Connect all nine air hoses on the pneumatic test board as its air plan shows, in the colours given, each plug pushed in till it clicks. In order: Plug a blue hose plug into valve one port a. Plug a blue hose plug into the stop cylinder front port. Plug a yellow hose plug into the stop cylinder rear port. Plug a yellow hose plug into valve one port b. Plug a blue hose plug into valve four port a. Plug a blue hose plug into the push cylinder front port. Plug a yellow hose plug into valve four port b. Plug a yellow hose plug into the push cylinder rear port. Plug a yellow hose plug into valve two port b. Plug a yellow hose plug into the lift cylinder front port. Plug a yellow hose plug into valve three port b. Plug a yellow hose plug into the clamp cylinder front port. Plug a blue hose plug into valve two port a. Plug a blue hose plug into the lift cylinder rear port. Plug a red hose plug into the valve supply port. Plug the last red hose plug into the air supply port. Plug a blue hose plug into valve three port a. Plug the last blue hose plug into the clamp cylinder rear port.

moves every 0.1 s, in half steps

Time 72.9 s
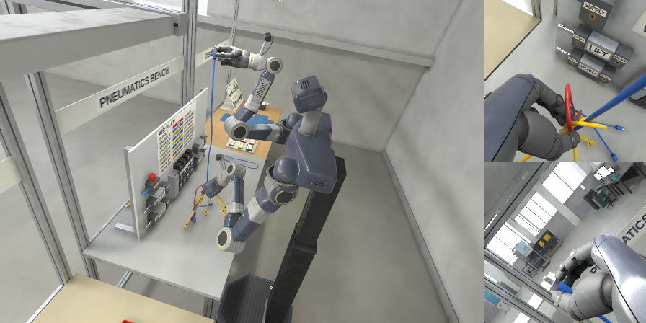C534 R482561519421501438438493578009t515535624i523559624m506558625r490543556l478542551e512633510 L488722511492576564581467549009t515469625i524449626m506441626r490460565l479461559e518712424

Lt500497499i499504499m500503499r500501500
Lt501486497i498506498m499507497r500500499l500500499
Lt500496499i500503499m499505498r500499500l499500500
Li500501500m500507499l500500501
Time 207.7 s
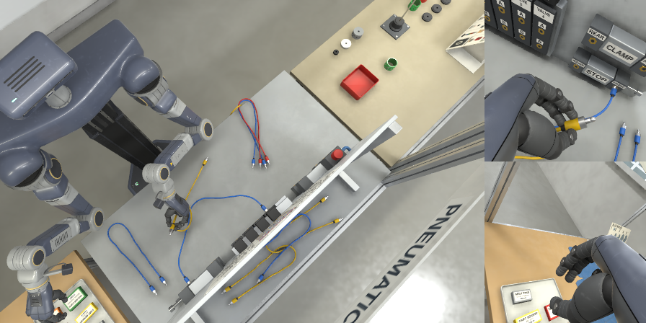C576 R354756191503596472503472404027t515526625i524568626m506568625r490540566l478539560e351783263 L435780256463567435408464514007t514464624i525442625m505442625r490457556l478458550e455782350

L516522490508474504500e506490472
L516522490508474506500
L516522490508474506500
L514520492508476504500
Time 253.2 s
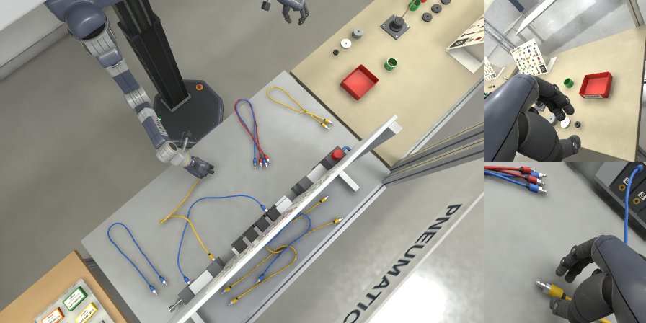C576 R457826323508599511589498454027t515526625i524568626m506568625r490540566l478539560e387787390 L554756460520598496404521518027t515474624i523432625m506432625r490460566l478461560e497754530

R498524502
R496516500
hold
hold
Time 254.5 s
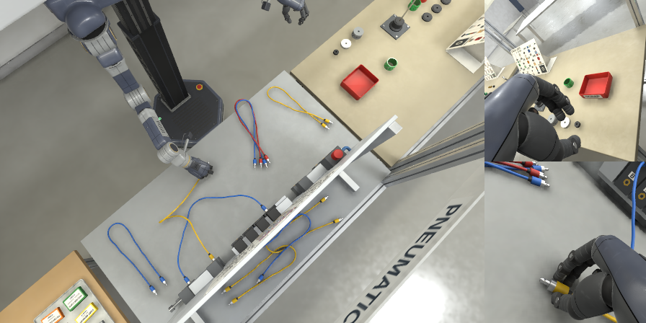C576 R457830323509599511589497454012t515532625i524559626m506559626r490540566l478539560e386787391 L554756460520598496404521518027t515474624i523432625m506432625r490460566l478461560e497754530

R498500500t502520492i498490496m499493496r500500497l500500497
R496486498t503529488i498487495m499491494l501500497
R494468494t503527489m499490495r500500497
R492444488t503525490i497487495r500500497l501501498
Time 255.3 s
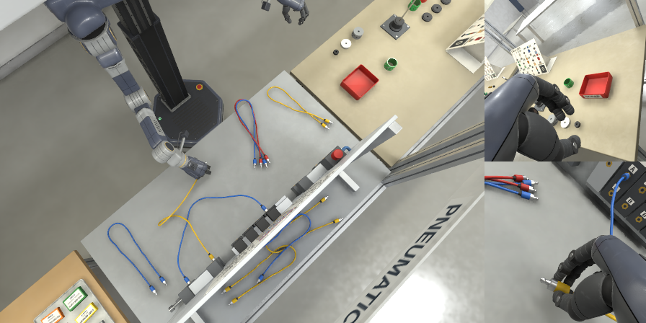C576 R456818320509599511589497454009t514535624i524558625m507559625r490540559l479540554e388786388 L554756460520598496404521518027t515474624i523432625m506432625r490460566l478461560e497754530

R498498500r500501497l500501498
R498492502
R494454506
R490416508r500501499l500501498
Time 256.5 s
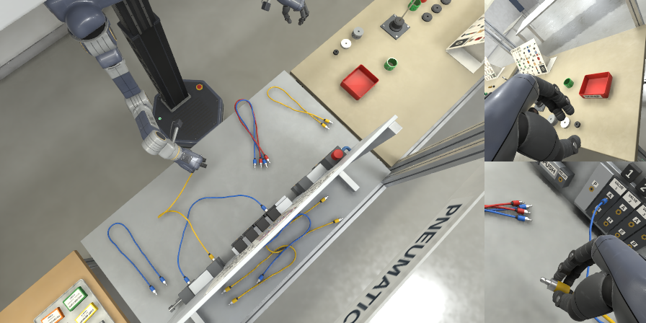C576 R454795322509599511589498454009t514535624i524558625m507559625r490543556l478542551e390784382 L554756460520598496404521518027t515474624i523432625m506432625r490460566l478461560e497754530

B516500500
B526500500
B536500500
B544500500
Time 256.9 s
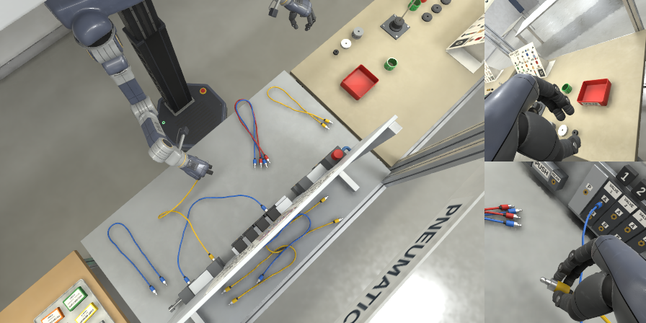C576 R462795313509599511589497454009t514535624i524558625m507559625r490543556l478542551e397784375 L562756451521598496404521518027t515474624i523432625m506432625r490460566l478461560e504754522

B549501500
B552501500
B554500500
B552500500
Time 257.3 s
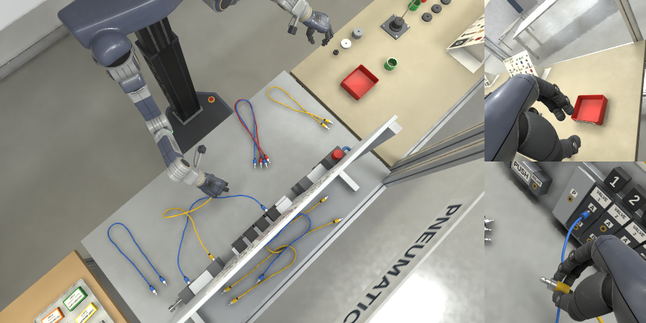C576 R476795298508599511589498454009t515535624i524558625m507559625r490543556l478542551e412784358 L576756435520598496404521518027t515474624i523432625m506432625r490460566l478461560e519754505

B548500500
B541500500
B533500500
B524500500
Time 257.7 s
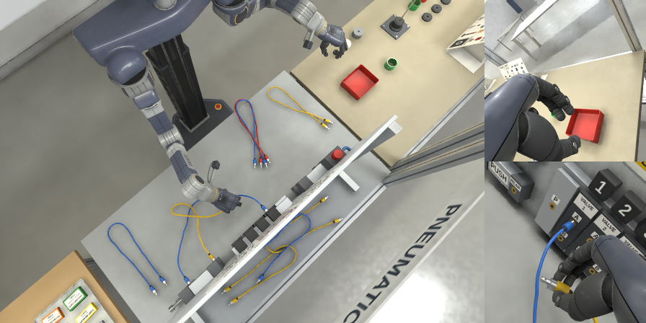C576 R488795283508599511589498454009t515535624i524558625m507559625r490543556l478542551e424784344 L589756421520598496404521518027t515474624i523432625m506432625r490460566l478461560e531754491

R494496506 B514500500
hold
hold
hold
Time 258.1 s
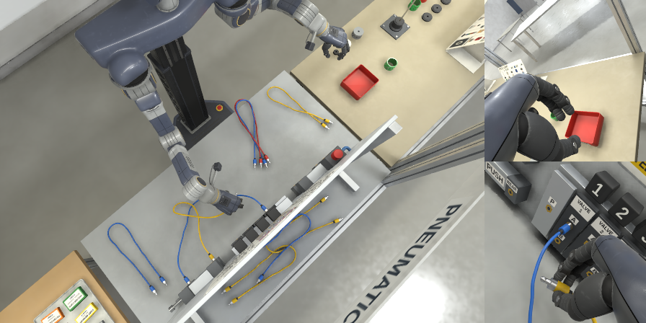C576 R490795282509599511589498454009t515535624i524558625m507559624r490543556l478542551e427784342 L591756419520598496404521518027t515474624i523432625m506432625r490460566l478461560e533754489

hold
hold
hold
hold
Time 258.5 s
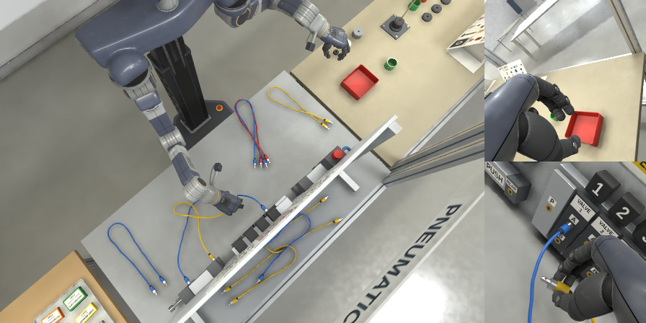C576 R491795281508599511589498454009t515534624i524558625m507559624r490543556l478542551e427784342 L591756419520598496404521518027t515474624i523432625m506432625r490460566l478461560e534754489

R500496504502514500500
R504494504504528500500
R508494502506534500500
R508494502506534500500
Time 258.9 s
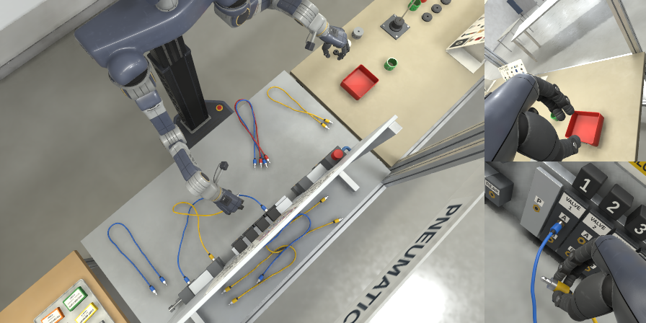C576 R492794282510599513580499439009t515534624i524558625m507559624r490543556l478542551e427784343 L591756419521598496404521518027t515474624i523432625m506432625r490460566l478461560e534754489

R510494502504532500500
R508494502504532500500
R508494502506534498500 L496498502
R508494502506534498500
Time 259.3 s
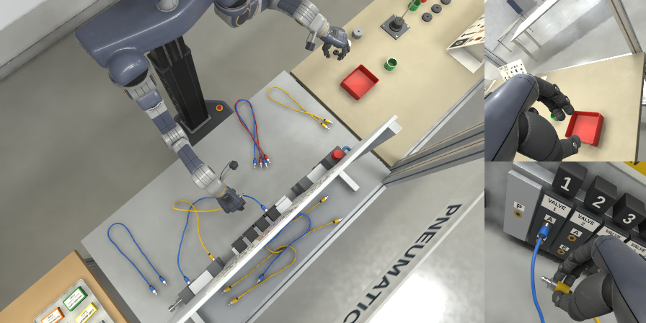C576 R495793282515598514559502419009t515534624i524558625m507559624r490543556l478542551e429785345 L591756419520598496404521518027t515474624i523432625m506432625r490460566l478461560e534754489

R508496502506532498500
R510496504504532498500
R510498502504532498500
R512498504504532498500
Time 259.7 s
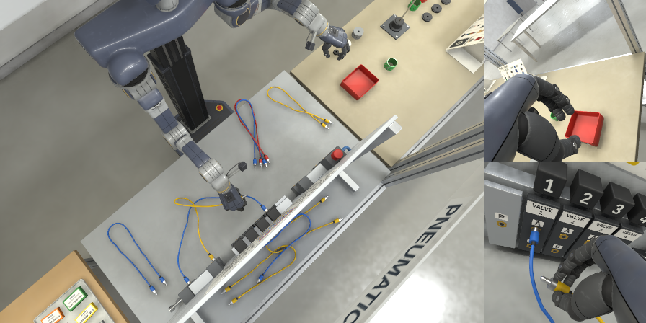C576 R498793283520597513538505408009t515535624i524558625m507559624r490543556l478542551e431785347 L591756419520598496404521518027t515474624i523432625m506432625r490460566l478461560e534754489

R512498504506534496500
R512498504504534496500
R510500502504534496500
R512500504504532496500
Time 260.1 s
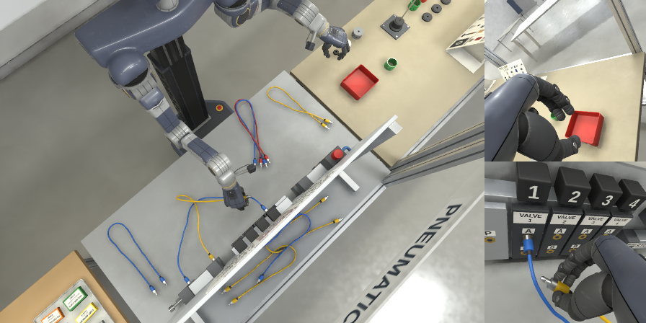C576 R501793283526596510513507401009t515535624i524558625m507559624r490543556l478542551e434784348 L591756419520598496404521518027t515474624i523432625m506432625r490460566l478461560e534754489

R512500504504532496500
R512502504504534496500
R510506502504534496500
R510508504502532496500
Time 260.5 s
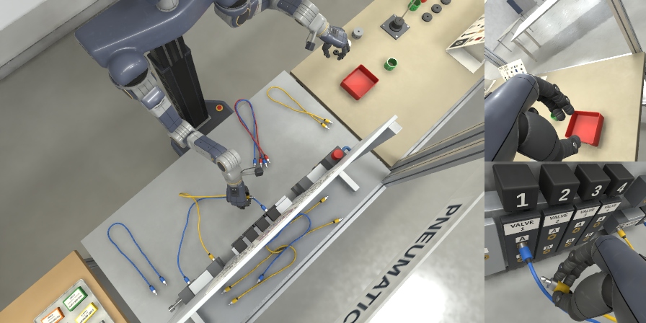C576 R504794284531595506488510401009t515535624i524558625m507559624r490543556l478542551e437783348 L591756419520598496404521518027t515474624i523432625m506432625r490460566l478461560e534754489

R510512504502532496500
R508516504502532494500
R508520504502534494500
R508524504502534494500
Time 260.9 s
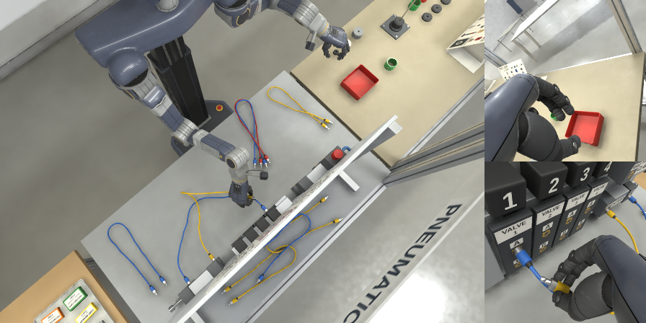C576 R507798284535594499464512408009t515535624i524558625m507559624r490543556l478542551e440782350 L591756419520598496404521518027t515474624i523432625m506432625r490460566l478461560e534754489

R508524504502532494500
R508524502502532494500
R508526500502534494500
R512532500500534494500
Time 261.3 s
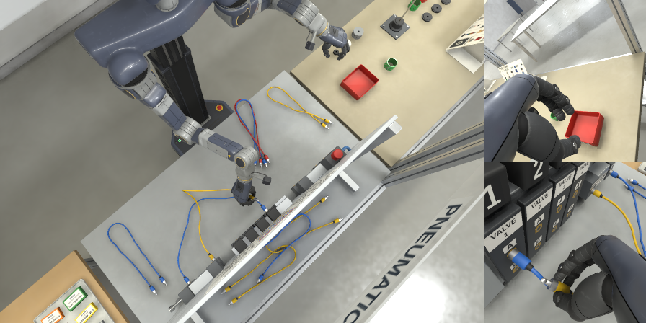C576 R509803284538592491442515420009t513534624i524557625m507560625r490543556l478542551e443781351 L591756419520598496404521518027t515474624i523432625m506432625r490460566l478461560e534754489

R516542494500532494500
R520552486500530496500t508525490i498490496m498488494
R518550480500524496500t506526490i498488496m499488495
R516542482500516496500
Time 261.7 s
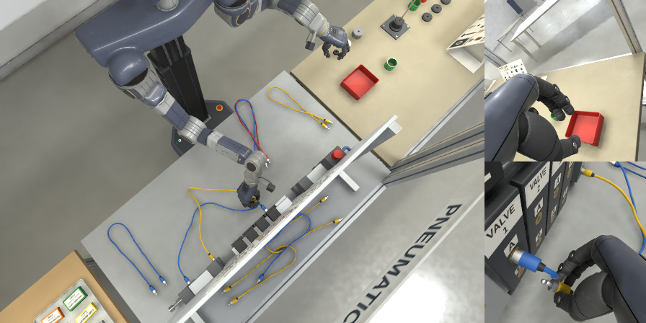C576 R514813281538591483428517433009t512534624i524557625m506560625r490543556l478542551e448779350 L591756419520598496404521518027t515474624i523432625m506432625r490460566l478461560e534754489

R508524488500508498500
hold
hold
R498498500
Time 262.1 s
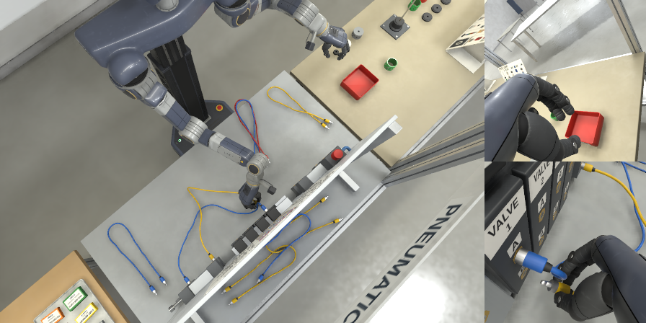C576 R514816280538591482427517434009t512535624i524557625m507560625r490543556l478542551e450778349 L591756419520598496404521518027t515474624i523432625m506432625r490460566l478461560e534754489

R500498496502500502500
R508496484510498508500
R514494472518496516500
R514494472514496512500
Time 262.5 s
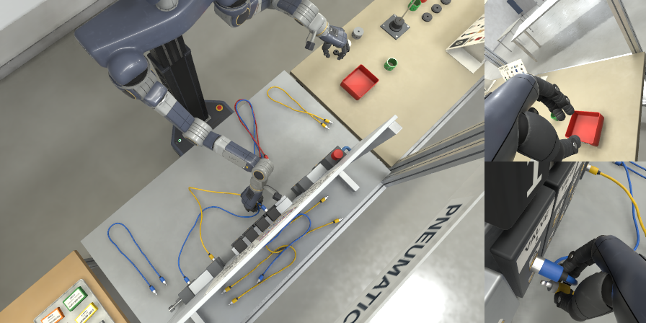C576 R516815277531594489426517435009t512535624i524556625m507560625r490543556l478542551e455772345 L591756419520598496404521518027t515474624i523432625m506432625r490460566l478461560e534754489

R512496480
R510498486
R508496490
R504496494
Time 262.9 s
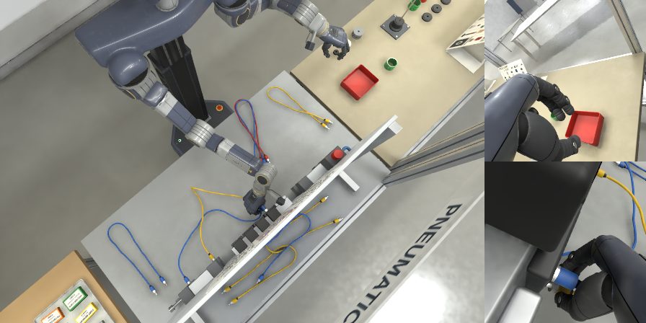C576 R518815275530595491426517435008t511535624i524556625m507560625r490543556l478542551e458768342 L591756420521598496404521518027t515474624i523432625m506432625r490460566l478461560e534754489

hold
hold
R496496508490500506500
R488496520480500512500
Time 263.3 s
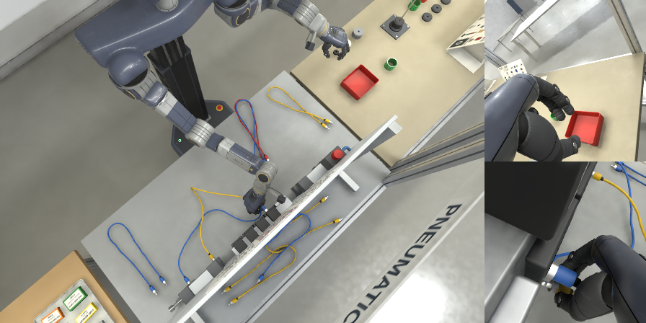C576 R517815276527595486426512434009t512535624i524556625m507560625r490543556l478542551e458769343 L591756419520598496404521518027t515474624i523432625m506432625r490460566l478461560e534754489

R482498526476500516500
R480496526476500514500
R486496518486500508500
hold
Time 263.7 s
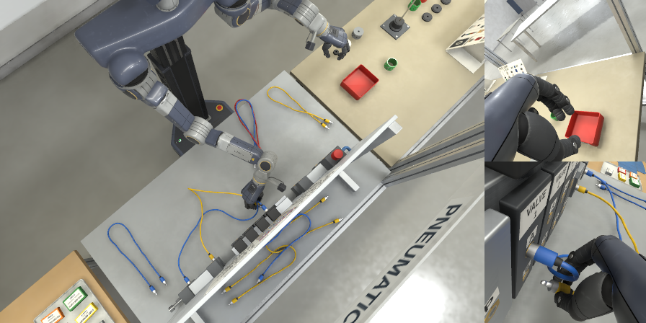C576 R514815279519595474425497434009t512535624i524557626m507561625r490543556l478542551e455773347 L591756419520598496404521518027t515474624i523432625m506432625r490460566l478461560e534754489

hold
hold
R498496500
hold
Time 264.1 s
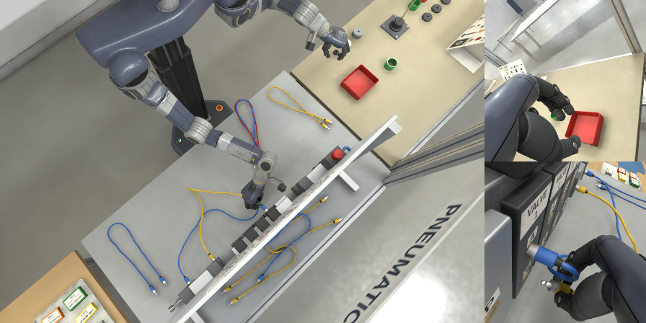C576 R515815279519595474425497434009t512535624i524557626m507561625r490543556l478542551e455773347 L591756419520598496404521518027t515474624i523432625m506432625r490460566l478461560e534754489

R494496502
R494498502
hold
hold
hold
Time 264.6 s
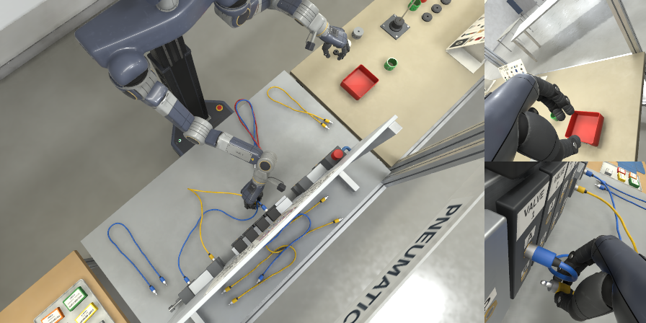C576 R514815279519595474425497434009t512535624i524557626m507561625r490543556l478542551e455773347 L591756419520598496404521518027t515474624i523432625m506432625r490460566l478461560e534754489

R502496502504514506500
R504494504510524510500
R502494504508518506500
hold
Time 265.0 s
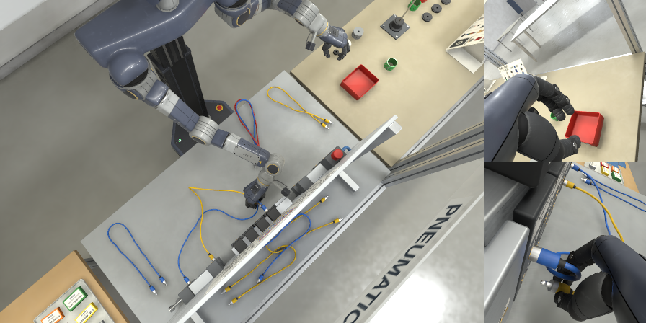C576 R515815280512597477418496443009t512535624i524557626m507561625r490543556l478542551e462767345 L591756419520598496404521518027t515474624i523432625m506432625r490460566l478461560e534754489

hold
hold
hold
R498498500
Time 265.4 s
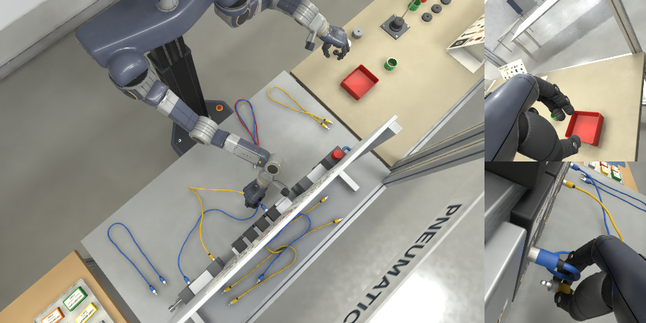C576 R514814280512597477418497443009t512535624i524557626m507561625r490543556l478542551e462767345 L591756419520598496404521518027t515474624i523432625m506432625r490460566l478461560e534754489

R504498494
R512500486
R514500482
R514498482
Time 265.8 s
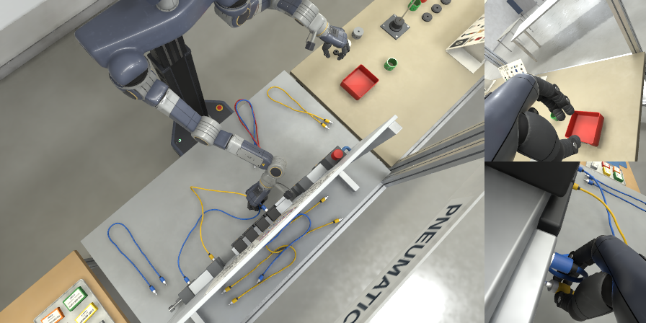C576 R517815277512597477418496443009t512535624i524557626m507561625r490543556l478542551e465762343 L591756419520598496404521518027t515474624i523432625m506432625r490460566l478461560e534754489

R510498486
R508496490
R504498492
hold
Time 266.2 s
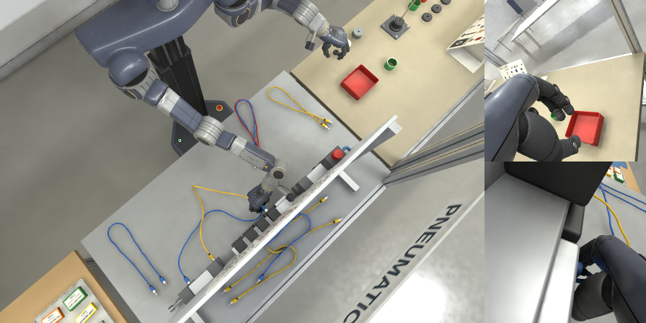C576 R519815275511597477418496443008t511535624i524556626m507561626r490543556l478542551e468758341 L591756420521598496404521518027t515474624i523432625m506432625r490460566l478461560e534754489

R502496496
hold
hold
R502498496496494496500
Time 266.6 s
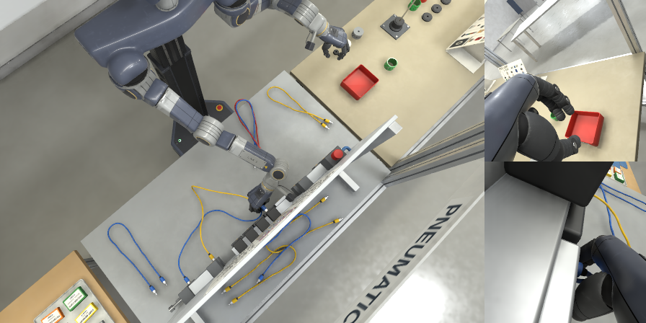C576 R519815275511597477418496443008t511535624i524556626m507561626r490543556l478542551e468757341 L591756419520598496404521518027t515474624i523432625m506432625r490460566l478461560e534754489

R500498496490490492500
R498500496488488490500
R498500496488488490500
R500498496492492494500
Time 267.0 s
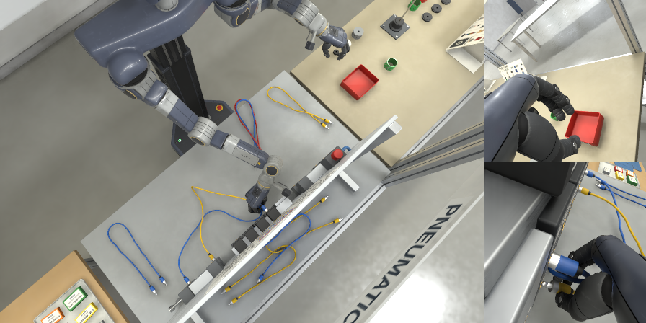C576 R518815275519594471422497437008t510535624i524556625m507561626r490543556l478542551e461767344 L591756419520598496404521518027t515474624i523432625m506432625r490460566l478461560e534754489

hold
hold
R498496504
R494496508
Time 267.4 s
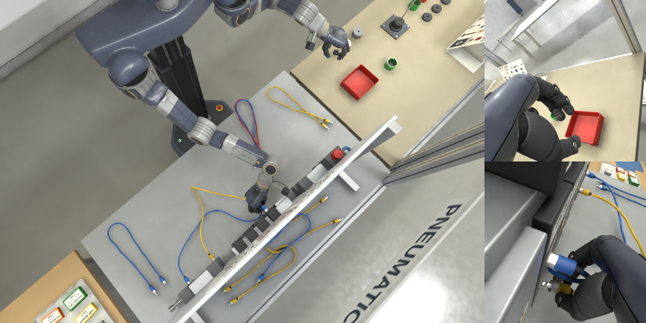C576 R518815275520593470423496436008t511535624i524556626m507561626r490543556l478542551e460768344 L591756419520598496404521518027t515474624i523432625m506432625r490460566l478461560e534754489

R492500504
R494502500
R496502498
R500500496
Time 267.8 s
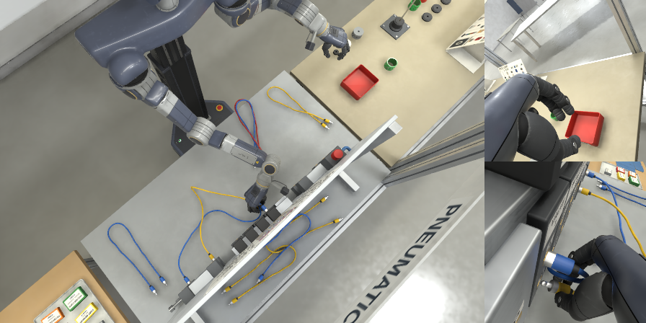C576 R518816275520593470423496436008t511535624i524556626m507561626r490543556l478542551e459769345 L591756419520598496404521518027t515474624i523432625m506432625r490460566l478461560e534754489

R504498494
R506498494
hold
R504496496
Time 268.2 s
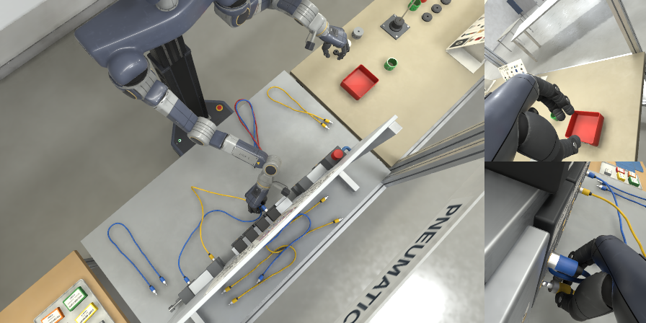C576 R518816275520593470423496437008t511535624i524556625m507561626r490543556l478542551e460768344 L591756419520598496404521518027t515474624i523432625m506432625r490460566l478461560e534754489

hold
R502496496500498498500
hold
hold
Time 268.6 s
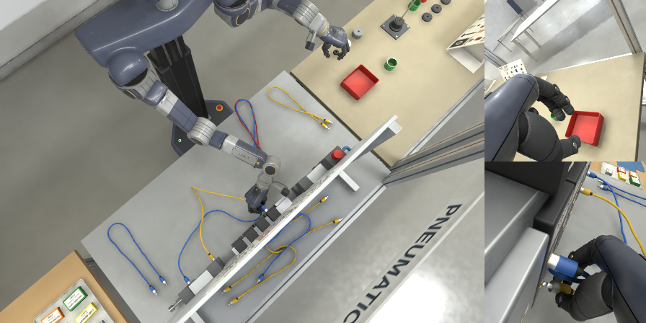C576 R518816274520593471423497436008t510535624i524556625m507561626r490543556l478542551e460768344 L591756419520598496404521518027t515474624i523432625m506432625r490460566l478461560e534754489

R498498502
R494498508
R494500506
R496504500
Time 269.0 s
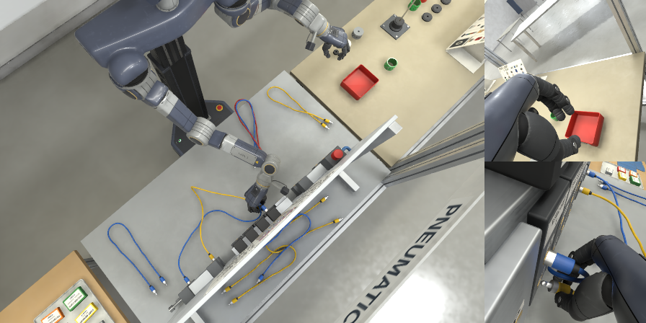C576 R518816275521593470423497436008t511535624i524556626m507561626r490543556l478542551e459769345 L591756419520598496404521518027t515474624i523432625m506432625r490460566l478461560e534754489

R498502496
R500500494
R502500494
R504500494
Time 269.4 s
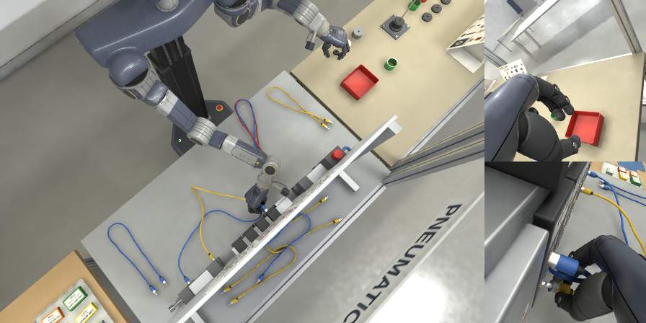C576 R518816274520593470423497436008t511535624i524556626m507561626r490543556l478542551e459768344 L591756419520598496404521518027t515474624i523432625m506432625r490460566l478461560e534754489

hold
hold
hold
hold
hold
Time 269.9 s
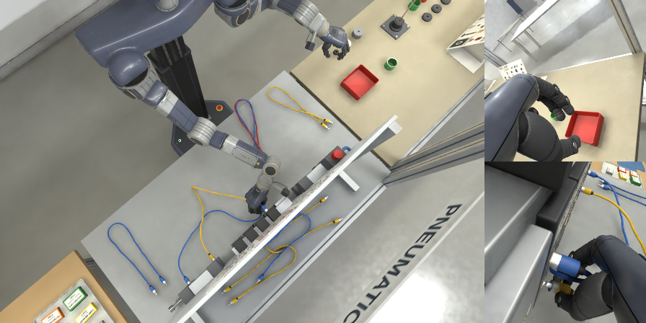C576 R518816274520593471423497436008t511535624i524557626m507561625r490543556l478542551e460768344 L591756419520598496404521518027t515474624i523432625m506432625r490460566l478461560e534754489

R502494500
R504490500
R506486500
R506484500
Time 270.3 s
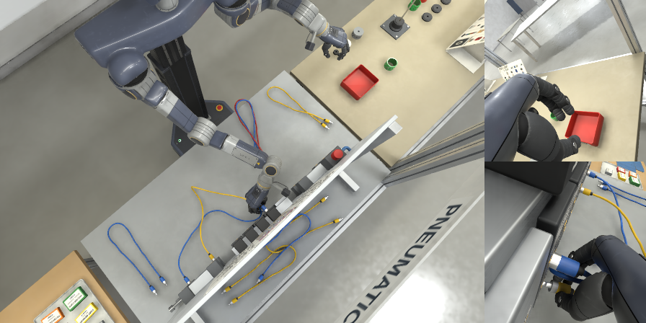C576 R518815274520594471423497436008t511535624i524557626m507561625r490543556l478542551e460767344 L591756419520598496404521518027t515474624i523432625m506432625r490460566l478461560e534754489

R508482500
R512480500
R516484494t507526489i497487494m498486494
R518488490
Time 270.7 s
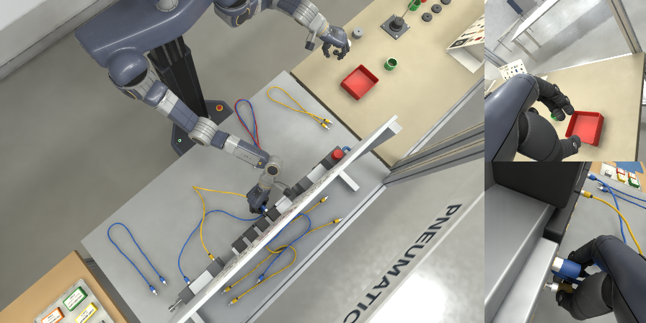C576 R520814274520594471423496436006t511537623i524557625m506561626r490543556l478542551e462766344 L591756419521598496404521518027t515474624i523432625m506432625r490460566l478461560e534754489

hold
R508496494
hold
hold
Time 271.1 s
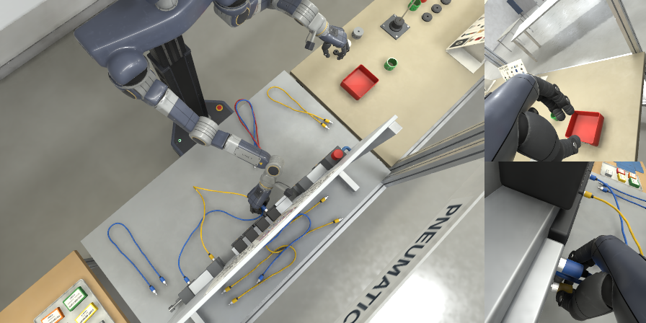C576 R520813274520594471423497437007t510537623i523557625m505561626r490543556l478542551e463765343 L591756420520598496404521518027t515474624i523432625m506432625r490460566l478461560e534754489

R502498498t507524490i498487495
R496500502t506517494i499492497m500491495r500499502l500499501
R490504506498496498500t505502499i500502499m501499498r500499503l501498505
R484506512496494498500t504492501i500509500m501505500r500498508l501498508
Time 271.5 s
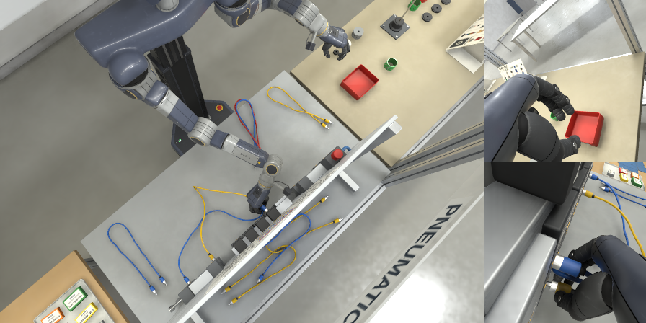C576 R520814275522593470424497435010t513535624i524559625m506562625r490542558l478540553e461767344 L591756419520598496404521518027t515474624i523432625m506432625r490460566l478461560e534754489

R480510518496496498500t503490501i500509500m501506500r500499505
R478508518498496498500t501490500i500509500m500506500
R486502510498496498500t500495500i500506500m500502500r500500502l500500502
R494500504t500499500
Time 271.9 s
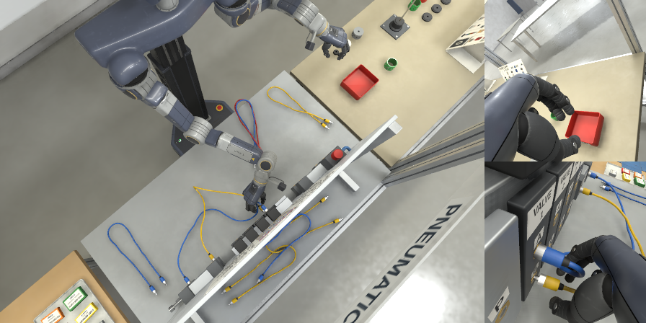C576 R517816277523592469426496433028t515526624i524569625m506568625r490541564l479539559e455773347 L591756419520598496404521518027t515474624i523432625m506432625r490460566l478461560e534754489

Rr500500502
Ri500499500r500500502
hold
Rt500504500i500498500m500496500
